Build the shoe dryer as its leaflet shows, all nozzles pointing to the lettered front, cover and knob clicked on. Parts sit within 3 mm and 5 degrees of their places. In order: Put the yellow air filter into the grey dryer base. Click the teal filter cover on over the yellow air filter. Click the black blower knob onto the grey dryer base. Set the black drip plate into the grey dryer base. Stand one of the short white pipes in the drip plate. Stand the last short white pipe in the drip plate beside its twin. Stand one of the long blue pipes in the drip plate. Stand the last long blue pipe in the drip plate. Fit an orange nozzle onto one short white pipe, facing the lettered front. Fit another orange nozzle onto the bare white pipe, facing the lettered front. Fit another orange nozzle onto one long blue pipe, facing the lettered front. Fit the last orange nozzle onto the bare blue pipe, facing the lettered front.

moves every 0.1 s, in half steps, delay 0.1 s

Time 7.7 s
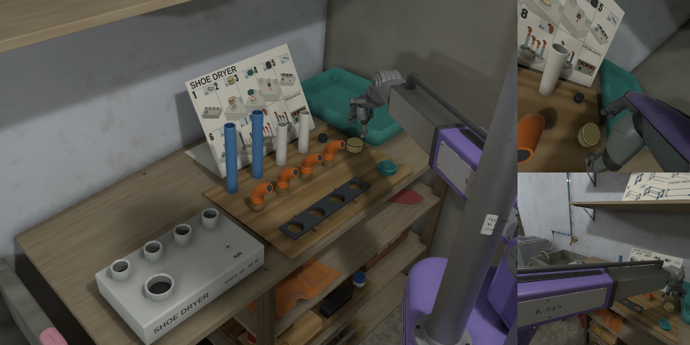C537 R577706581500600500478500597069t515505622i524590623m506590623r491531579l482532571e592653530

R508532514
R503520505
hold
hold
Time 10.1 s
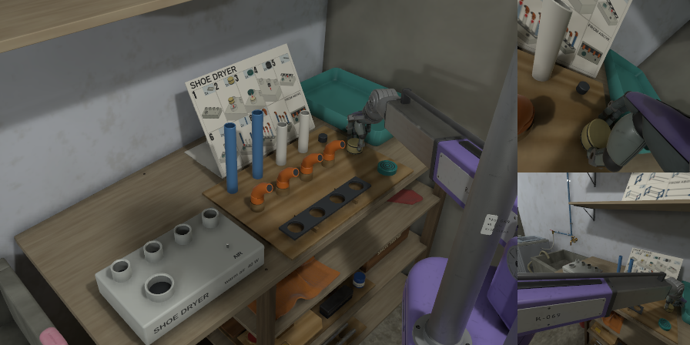C537 R578721586500600500477500597046t515513622i524576623m506574623r491531578l482532571e593666535

Ri499488498m500489496r500499496l502499496
Rt502524494i499487498m500488496r500499496l502499496
Rm500488497r500499496l501499496
R502494498t501524494r500499496l501499496
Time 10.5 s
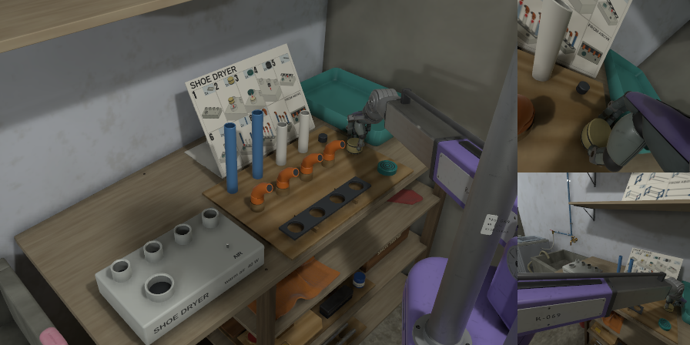C537 R578721586500600500477500597043t515516622i524574623m506573622r492530574l483531566e593666535

R502486498r500499496l501500496
R500472498r500499496l501500497
R499450494r500499496l501500497
R496428489t502524494r500499496l500500498
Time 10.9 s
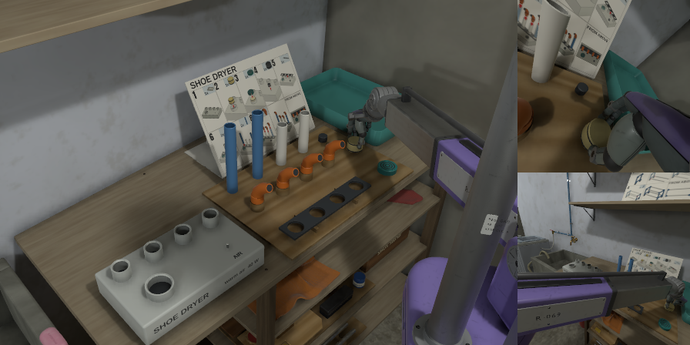C537 R578718586500600500477500597043t515516622i524574623m506574623r492529570l484530561e593664535

R486410477
R474404463r500500496l500501499
R464408444
R454422432500496500500
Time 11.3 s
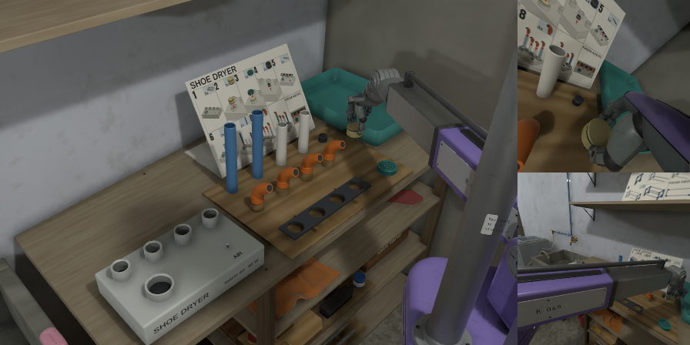C537 R574699580500600500477500597042t515516622i524574623m506573623r492528566l483530558e589646528

R445436423500492500500
R438450417500488500500
R436462415500486502500
R433470410500484502500
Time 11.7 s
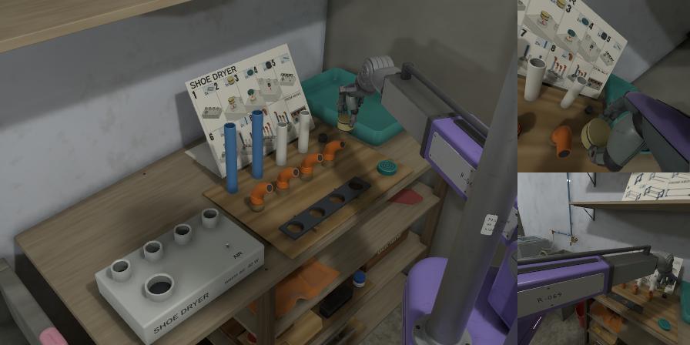C537 R564688567500600501472500596042t515516622i524574623m506573623r492528565l483531557e582638517

R433476410498484502500
R433484410498484500500
R431488410500482500500
R431490410500480500500t504524494i498487498r500501498l501500500
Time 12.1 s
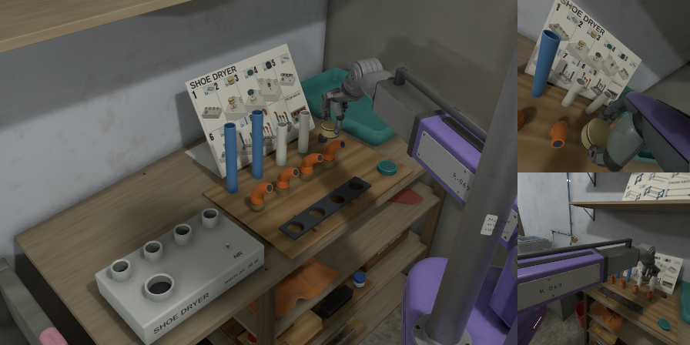C537 R550684549500600500462500592042t515516622i524574623m506573623r492528565l483531557e573634501

R431494412498480502500
R429496410498480502500
R429500410500480502500
R429500410500478500500
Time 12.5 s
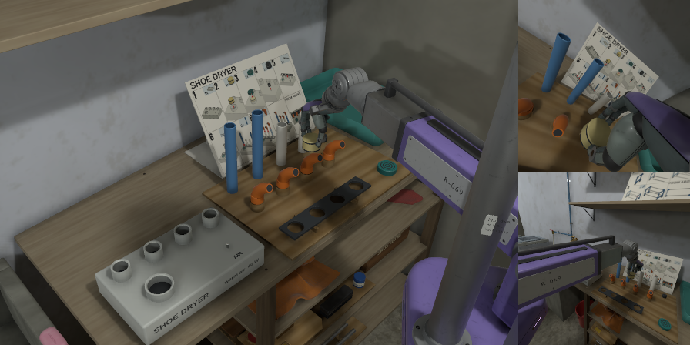C537 R535683530500600500449500586042t516516622i524574623m506573623r492529564l483531557e564634486

R429502412498478500500
R429502412498478502500
R429506412500478502500t501524494i499486498
R429506412500476502500
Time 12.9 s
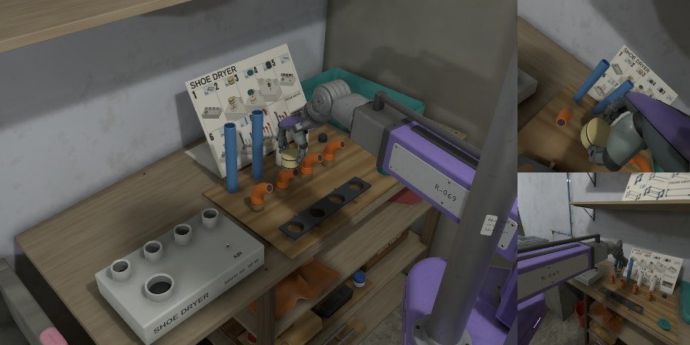C537 R520683512501600500437500577042t517516622i524574623m506573623r492529564l483531557e555634473

R431506414498476502500
R431506414498478502500
R429508412500478502500
R429508414500478500500
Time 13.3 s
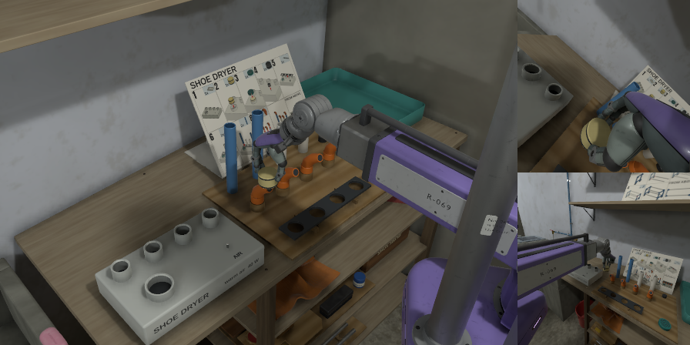C537 R505685494500600500425500566042t516516622i524574623m506573623r492529564l483531557e546636460

R429510412498478500500
R429510414498480502500
R429510412498480502500
R429510414500480502500
